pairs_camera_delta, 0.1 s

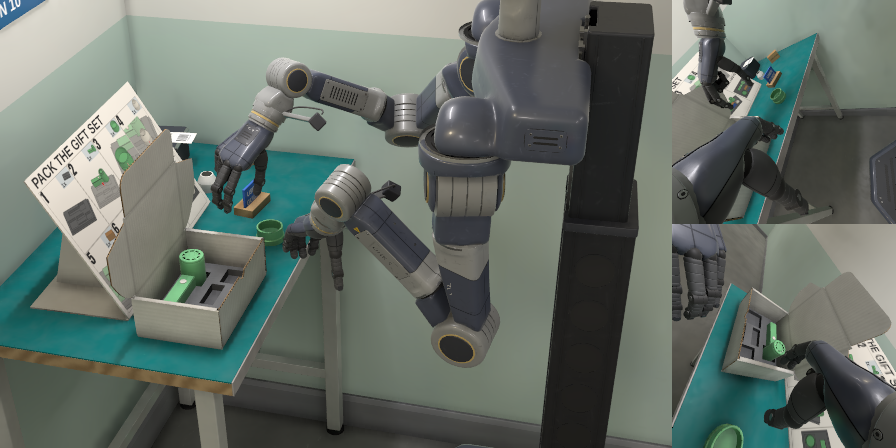R -176 -51 1870, -15 83 54, -62 34 -70, 72, tips 15 3 124, 24 90 125, 6 90 125, -10 40 66, -22 39 60. L -22 73 1738, 2 85 52, 45 46 -77, 96, tips 15 12 123, 21 -106 124, 4 -106 125, -13 -107 122, -28 -104 102. Base. Camera 1057, -3 -85 -52

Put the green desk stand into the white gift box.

R: position x=+28 y=-8 z=+47 rotation rx=-4.7 ry=+13.2 rz=-1.2 grip=+1 thumb thumb_x=+0 thumb_y=+0 thumb_z=+0 index index_x=+0 index_y=+0 index_z=+0 middle middle_x=+0 middle_y=+0 middle_z=+0 ring ring_x=+0 ring_y=+0 ring_z=+0 little little_x=+0 little_y=+0 little_z=+0 | L: position x=+0 y=+0 z=+0 rotation rx=-0.1 ry=+0.0 rz=+0.0 | base forward=+0 left=+0 turn_left=+0.0
